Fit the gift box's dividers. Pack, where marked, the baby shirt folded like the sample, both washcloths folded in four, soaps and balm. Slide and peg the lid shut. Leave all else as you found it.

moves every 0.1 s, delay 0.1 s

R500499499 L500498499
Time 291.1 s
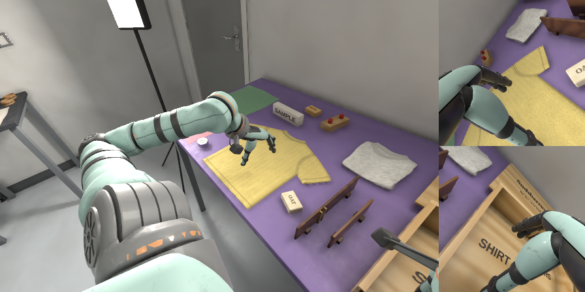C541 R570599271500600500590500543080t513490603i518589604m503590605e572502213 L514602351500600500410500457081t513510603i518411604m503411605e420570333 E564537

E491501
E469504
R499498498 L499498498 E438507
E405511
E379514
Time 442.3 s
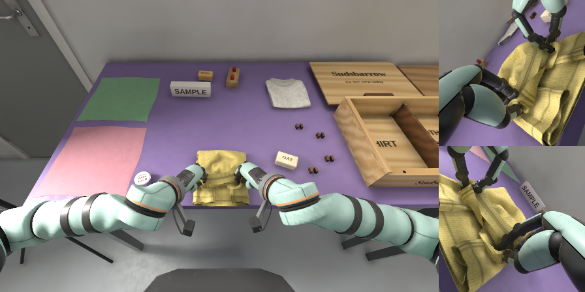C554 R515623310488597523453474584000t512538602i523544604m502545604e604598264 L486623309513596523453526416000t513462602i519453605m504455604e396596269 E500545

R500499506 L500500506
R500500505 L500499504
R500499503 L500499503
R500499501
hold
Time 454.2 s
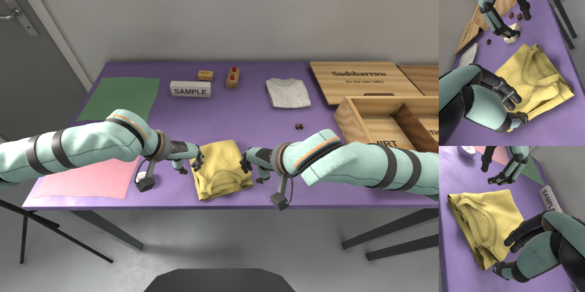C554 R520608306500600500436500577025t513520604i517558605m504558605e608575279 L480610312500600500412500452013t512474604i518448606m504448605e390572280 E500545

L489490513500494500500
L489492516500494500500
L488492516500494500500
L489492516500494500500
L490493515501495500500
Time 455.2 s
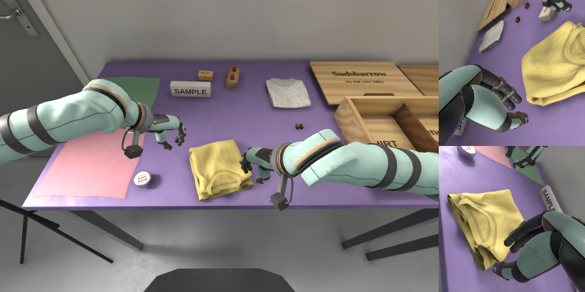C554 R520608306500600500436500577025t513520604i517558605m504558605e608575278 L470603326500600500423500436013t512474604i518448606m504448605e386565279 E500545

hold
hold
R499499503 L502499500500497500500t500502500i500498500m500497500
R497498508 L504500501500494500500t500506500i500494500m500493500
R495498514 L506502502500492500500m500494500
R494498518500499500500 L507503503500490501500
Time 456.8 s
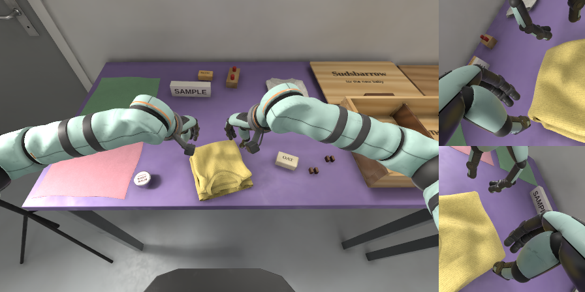C554 R511608333500600500435500576025t513520604i517558605m504558605e595574289 L480610332500600500465500406025t512480604i518442606m504442605e400572289 E500545

R492516511 L507513503501490500500
R494515509 L505514501501493500500
R495511507 L503511500500495500500
R496507505 L502508500500496500500
R498503502
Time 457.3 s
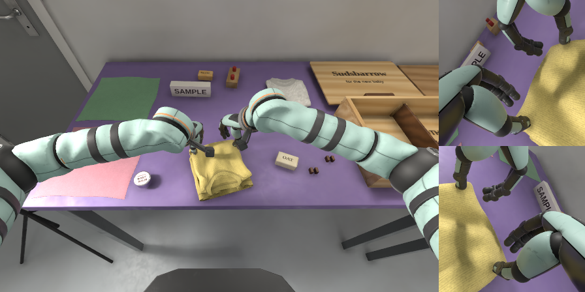C554 R507617340500600500435500576025t513520604i517558605m504558605e588579290 L484617334500600500483500401025t512480604i518442606m504442605e407577290 E500545

hold
R500498499500499500500
hold
L500499499
hold
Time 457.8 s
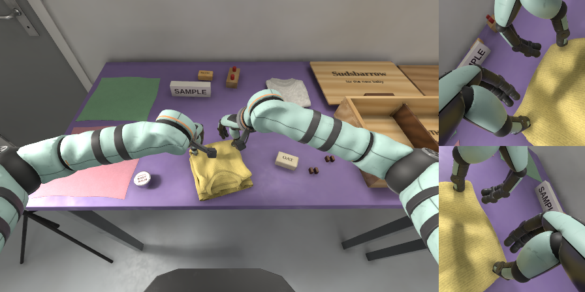C554 R507618341500600500435500576025t513520604i517558605m504558605e588579290 L484618334500600500484500401025t512480604i518442606m504442605e408578290 E500545

hold
R500505498 L500504499
R498517497 L500515498
R497519497 L500517498
R499511498
R500505498 L500498499
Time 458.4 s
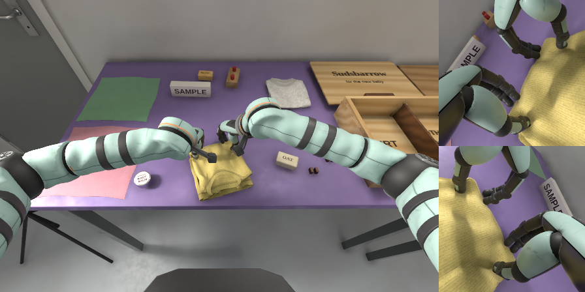C554 R506624340500600500435500576025t512521604i517558605m504558605e587583289 L484624334500600500484500401025t512479604i518442606m504442605e408581289 E500545

L500498499t501501500
Ri501499500 L500501500
R500502500
hold
R501503499 L500500499
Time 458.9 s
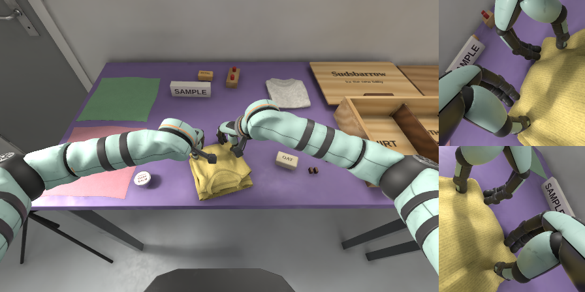C554 R506624341500600500435500576024t512521604i518558605m504558605e587583289 L484624334500600500484500401025t513480604i518442606m504442605e408581290 E500545

hold
R500502499 Lt501501501
Rt502499501 L500501500
hold
Ri500500501
Li500500499
hold
Ri499501500
Lt501502500
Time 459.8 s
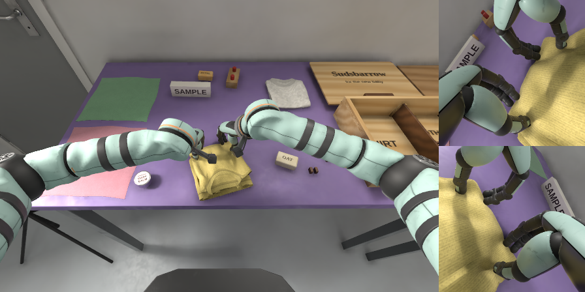C554 R506624341500600500435500576024t512521605i518557606m504558605e587583289 L484624334500600500484500401025t512479605i518442605m504442605e408581290 E500545

Li500500501
hold
Ri500501499
Rt502501500i500498499m500499500 Lt501501500i500501500
R501502499t501505500i501494500m500495500 L500501499t500496500i500506500m500505500
R502502498i501496500 L500501498
R502502497t500505500i500496500m500495500 L499501497t500496500i500506500m500505500
R502502497t500505500i500494500m500494500 L499501497t501496500i500507499m500505500
R502502498t500505500i500495500m500494500 L499501497t501496500i500507499m500505500
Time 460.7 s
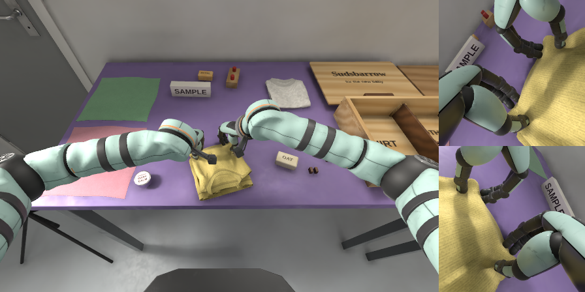C554 R506624340500600500435500576017t512524605i518554605m504553606e587583289 L483624334500600500484500401017t512477604i518446606m504446605e408581289 E500545

R502502498t501505500i500494500m500494500 L499501497i500507499m500505500
R502503498t501506499i500493499m500493499 L500501497t500496500i500506500m500505500
R502503498t501506500i500493500m500493499 L500501497t500496500i500506500m500506500
R502503498t501502500i500493500m500493499 Lt500496500i500508499m500506499
Ri500492499m500493499 L499502498t500495500i500509498m500507499
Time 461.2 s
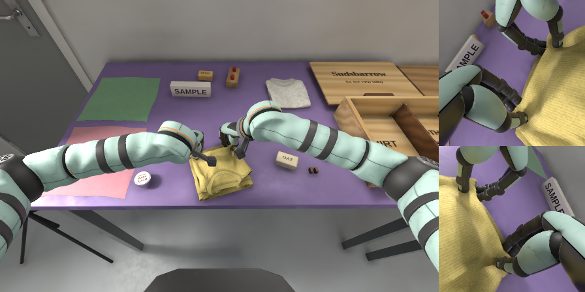C554 R507624340500600500434500576007t512528605i518548607m503547607e588583289 L484624332500600500484500401008t512473605i518451607m503452606e407581289 E500545

Ri500491497m500498498 Lt500494500i499506499m500507499
R502503498t501512497i499491497m500495497 Lt500497500i499504499m500507499
R502502498t503525491i498485493m501491495 Lm500504498
Rt504535483i496479489m501487493 L499502499t502483494i498514495m501508496
R501503500t505535481i498476487m501486493 Lt503471487i497522490m501512493
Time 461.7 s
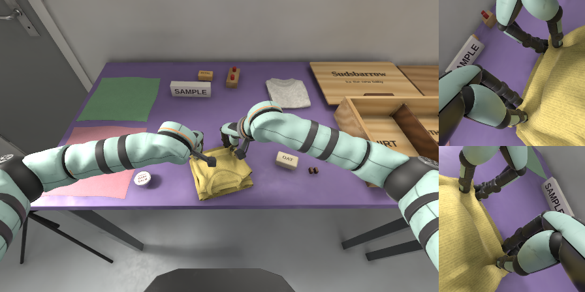C554 R507624339500600500434500576002t512530605i516544606m504545606e589583288 L484624332500600500484500401005t512472605i518454607m503455607e407581289 E500545

Lt505464481i497527486m501515492
Lm501514492
Ri498476487
hold
Lm501514492
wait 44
R501502500 L500501500
R500502500t504528486i498481490m501490494 L500501501t503471486i497520490m501510494
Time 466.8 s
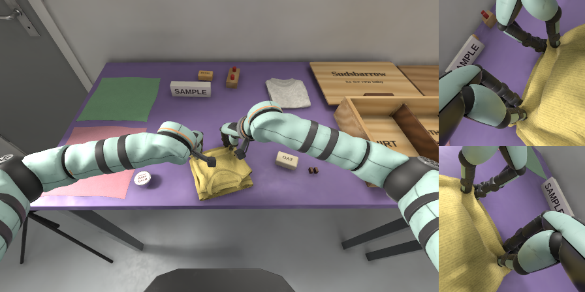C554 R507624340500600500435500576001t512531605i518544606m503545606e588583289 L484624332500600500484500401000t513470605i518456606m504457606e407581289 E500545

R500502501t502510495i500497497m500502497 L500501502t501489495i499503497m500497498
R499502501t500492500i500513500m500512500 L500501502t500508499i500487500m499486499
R499501501t500487500i500517500m500513499 L500501502t499513500i499483500m499484499
R499501501t500485500i499518499m500515500 L499500502t500516500i499483499m498484499
R499501501t500486500i499514499m500509500 L500499502t499515501i499488499m499492500
